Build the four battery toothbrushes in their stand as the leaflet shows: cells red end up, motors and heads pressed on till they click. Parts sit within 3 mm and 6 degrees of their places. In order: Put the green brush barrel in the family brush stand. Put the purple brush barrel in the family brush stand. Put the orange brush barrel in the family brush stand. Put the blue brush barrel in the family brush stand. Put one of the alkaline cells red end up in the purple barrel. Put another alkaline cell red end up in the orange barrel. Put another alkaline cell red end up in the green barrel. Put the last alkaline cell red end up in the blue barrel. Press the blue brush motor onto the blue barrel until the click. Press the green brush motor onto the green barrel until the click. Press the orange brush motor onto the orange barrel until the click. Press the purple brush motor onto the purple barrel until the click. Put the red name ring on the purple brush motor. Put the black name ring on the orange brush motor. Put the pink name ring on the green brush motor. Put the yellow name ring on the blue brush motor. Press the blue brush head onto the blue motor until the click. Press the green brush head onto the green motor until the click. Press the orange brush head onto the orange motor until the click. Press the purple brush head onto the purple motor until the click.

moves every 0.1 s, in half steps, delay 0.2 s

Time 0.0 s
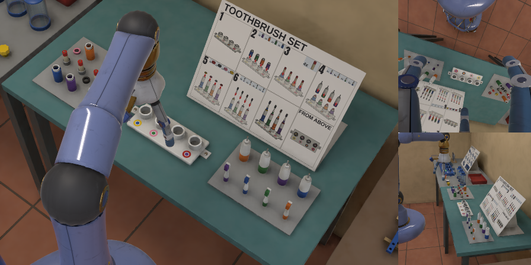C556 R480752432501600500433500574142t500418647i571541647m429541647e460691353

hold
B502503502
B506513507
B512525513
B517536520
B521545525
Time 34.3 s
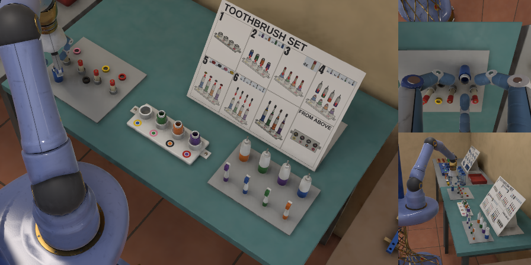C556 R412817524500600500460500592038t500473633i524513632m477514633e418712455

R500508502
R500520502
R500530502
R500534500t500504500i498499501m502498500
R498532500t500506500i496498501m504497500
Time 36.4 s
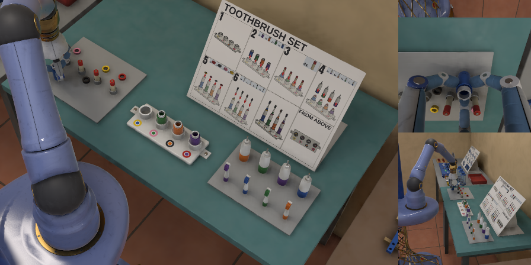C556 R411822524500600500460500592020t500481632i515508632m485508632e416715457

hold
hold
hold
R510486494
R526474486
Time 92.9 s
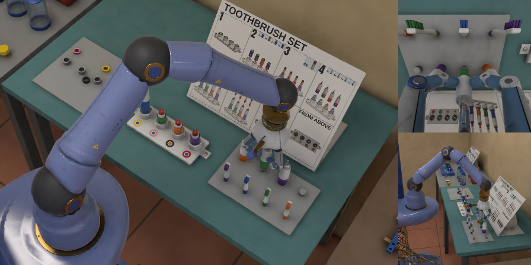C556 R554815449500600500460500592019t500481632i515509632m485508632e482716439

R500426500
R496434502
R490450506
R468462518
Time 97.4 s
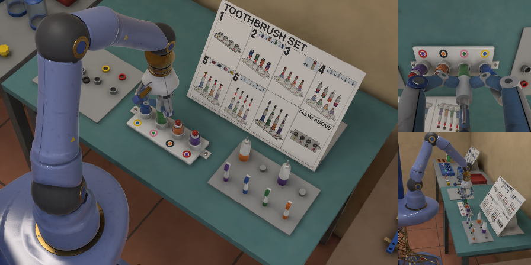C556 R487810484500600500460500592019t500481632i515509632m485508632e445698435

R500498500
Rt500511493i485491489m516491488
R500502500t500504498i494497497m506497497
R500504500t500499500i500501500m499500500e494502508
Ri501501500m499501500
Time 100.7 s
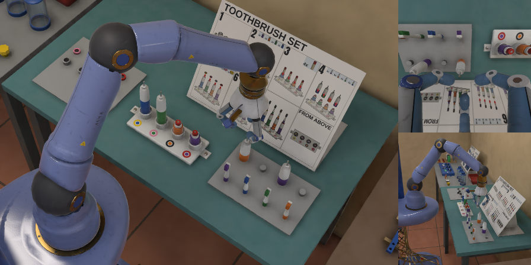C556 R541802458499600499460500592038t500473632i523514632m477513632e470708438

hold
R498500500
hold
R500502500
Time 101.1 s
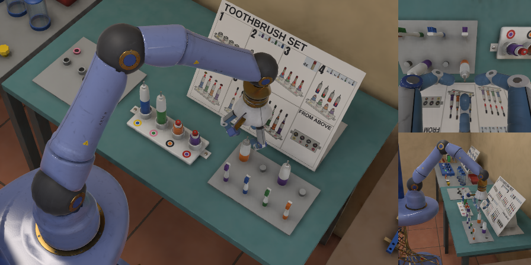C556 R542805457500600500460500592038t500473632i523514632m477513632e471708439

R500516502
R500536504
R500558502
R500572500t500503500i498498500m502499500
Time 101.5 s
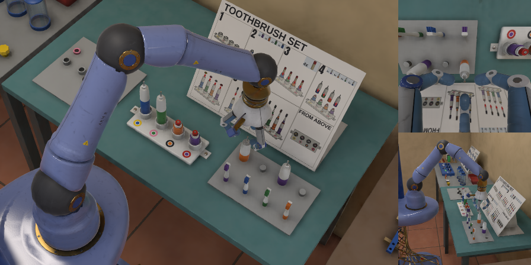C556 R542808458500600500460500592038t500473632i523514632m477513632e472710440

R500564500t500506500i496497500m504497500
R500548500
R498524500i496498500m504498500
R498508500t500502500i496498500m504498500
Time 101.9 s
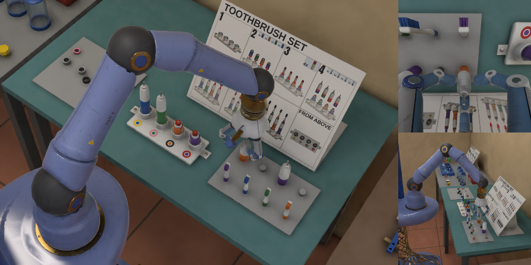C556 R542821458500600500460500592031t500477632i521512633m479512633e476714443

Rt500502500i496498500m504498500
Rt500503500i496498500m504498500
Rt500503500i496498500m504497500
Rt500498500i496498500m499500500
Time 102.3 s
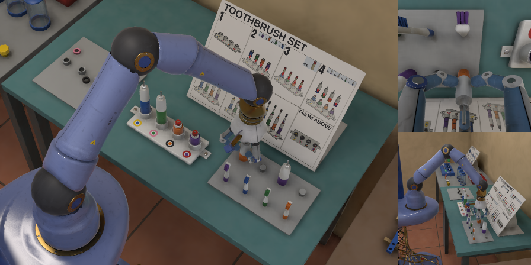C556 R542823458500600500460500592023t500480632i517509633m483510633e477715443

Rt500505497i493496495m508495495
Rt500511493i486492488m516491487
Rt500513493i485491488m517491487
R500498500t500511494i487492490m515492489
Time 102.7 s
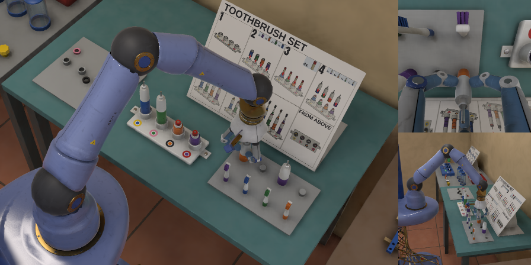C556 R542823458500600500460500592020t500480632i514508632m485508632e477715443

R500490500
R500480500
R500468500
R500464500
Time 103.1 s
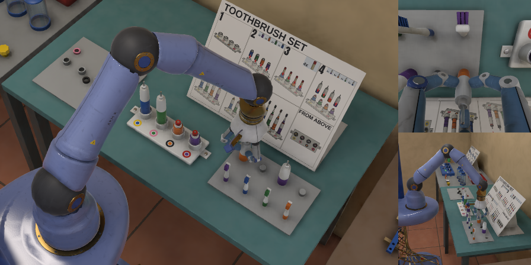C556 R542822458500600500460500592019t500481632i514508632m485509632e476714443

R500474500
hold
hold
hold
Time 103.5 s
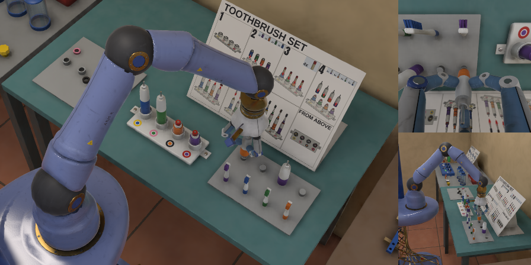C556 R541816458500600500460500592019t500481632i514508632m485509632e474712441

R496484500
R488468504
R466454514
R444450525e444468491
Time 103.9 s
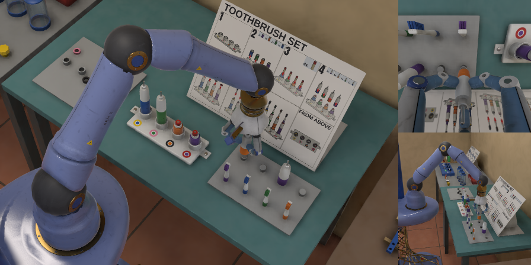C556 R540813458500600500460500592019t500481632i514508632m485509632e472710440

R424454531t500511493i486491489m516491488e436464489
R414462535t500513492i484490487m518490486
R410470535t500514491i482489485m519488484
R406478537t500515490i481488484m520488483
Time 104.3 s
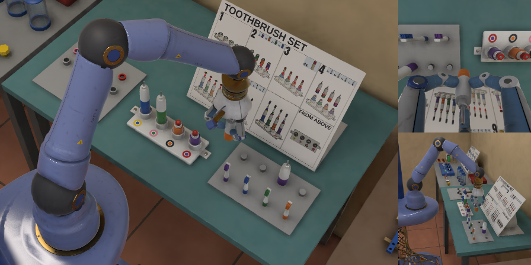C556 R526804465501600501460500592019t500481632i514508632m485509632e460702437

R406486537498500502500
R408492537
R422502531
R442510523t500514491i483489486m519489485
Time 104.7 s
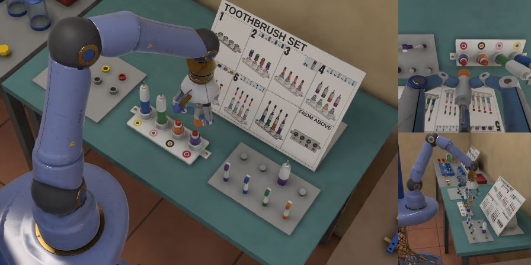C556 R506800472501600500460500592019t500481632i514508632m485509632e449697431

R468518512t500512492i485490488m517490487
R488522506t500511493i487492490m515491489
R498516500
hold
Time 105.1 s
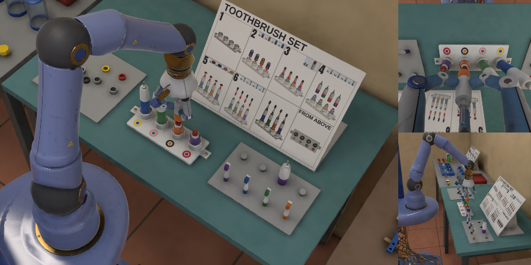C556 R498804476500600500460500592019t500481632i514508632m485509632e447697431

hold
hold
R500506500
R498514500
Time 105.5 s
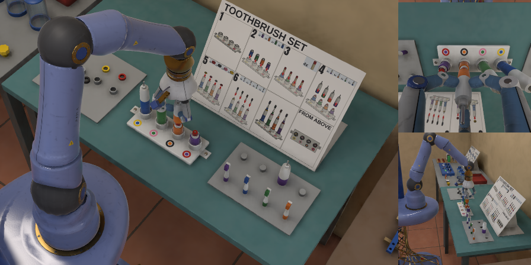C556 R498805475500600500460500592019t500481632i514508632m485509632e447697432

R498516500
R500514500
R500512500
R500510500
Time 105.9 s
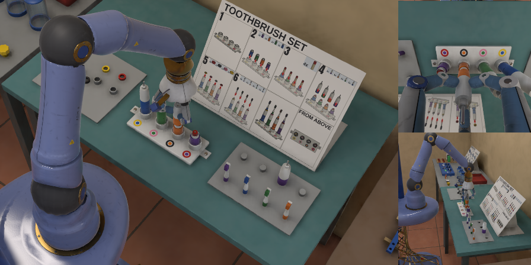C556 R498808475500600500460500592019t500481632i514508632m485509632e447698433

R500512500
R500514500
R500514500
R500510500
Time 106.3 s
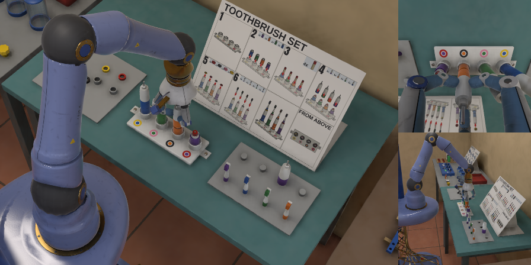C556 R498811476500600500460500592019t500481632i514508632m485509632e448699435

R500512500t500512492i485490488m516489487
Rt500514491i483489486m518488485
Rt500515490i481488484m520487483
hold
R500498500
R500490500
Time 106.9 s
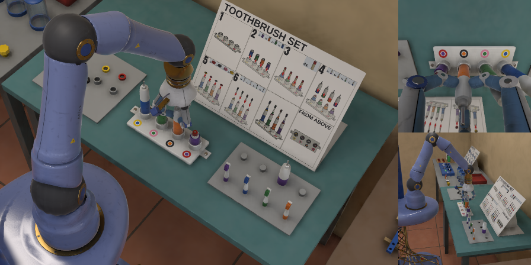C556 R498811476500600500460500592019t500481631i514508632m485508632e448699435

R500488500t500514491i483489486m518489485
Rt500511493i487491490m514491489
hold
hold
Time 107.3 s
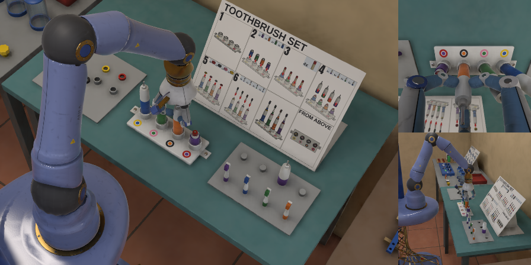C556 R498810476500600500460500592019t500481632i514508632m485508632e448698434

R500506498t500506497i493495495m508495495
R500510500t500501500i499500500m501500500
R500508500t500499500i501500500m499500500
Rt500498500i501501500m498501500
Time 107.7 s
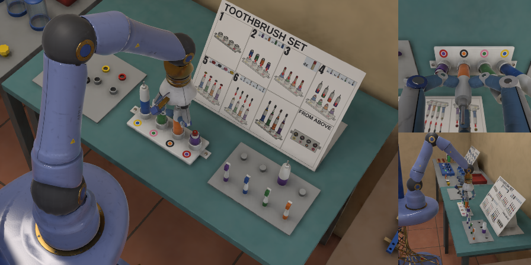C556 R498811475500600500460500592020t500480632i514508632m485509632e448699435

Rt500497500i502501500m498501500
Rt500497500i502501500m498501500
Rt500493500i508505500m493504500
Rt500496500i507504500
hold
